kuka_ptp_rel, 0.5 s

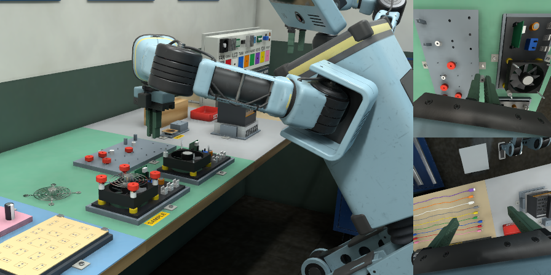R joints 45 126 4 102 128 -96 12, 376 -480 273, 0 0 -100, 0 100 0, 110. L joints 143 42 -105 99 -77 86 -48, 540 220 89, 1 0 -100, -98 22 0, 11. Torso joints 296. Base. Camera -185 1335 470, 43 -86 -28, -89 -46 4

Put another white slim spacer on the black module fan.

L: PTP_REL {A1 2.64, A2 2.87, A3 1.40, A4 14.54, A5 1.37, A6 -0.26, A7 11.64}
L: GRIP(0.0)
